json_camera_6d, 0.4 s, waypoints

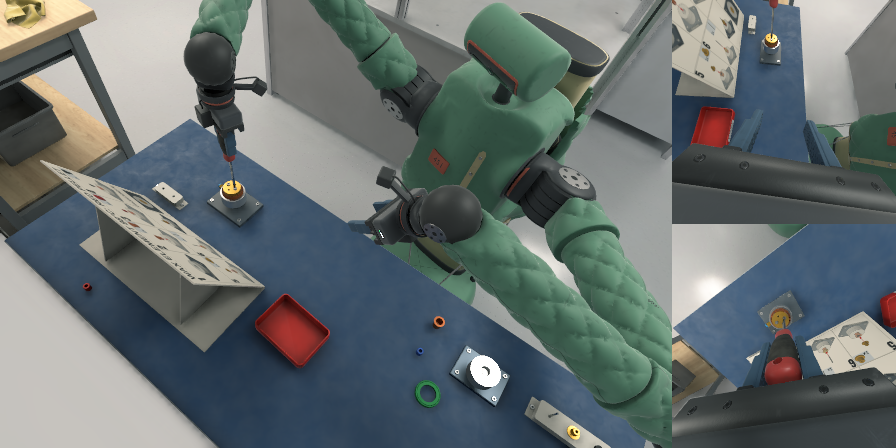R -239 -175 902, -8 56 82, 57 71 -42, 33. L 59 -14 779, -51 -1 86, 73 -53 43, 58. Base. Camera 900, 8 -56 -82
{"right": {"position": [-0.239, -0.175, 0.902], "rotation": [0.820, -0.434, 0.374, 0.567, 0.706, -0.424], "gripper": 0.033}, "left": {"position": [0.059, -0.014, 0.779], "rotation": [-0.453, -0.847, -0.278, 0.728, -0.531, 0.433], "gripper": 0.058}, "base": [0.000, 0.000, 0.000]}

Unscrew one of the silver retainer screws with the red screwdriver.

{"right": {"position": [-0.238, -0.174, 0.900], "rotation": [0.955, 0.280, -0.094, -0.284, 0.783, -0.554], "gripper": 0.000}, "left": {"position": [0.060, -0.014, 0.779], "rotation": [-0.452, -0.847, -0.279, 0.728, -0.531, 0.433], "gripper": 0.058}, "base": [0.000, 0.000, 0.000]}
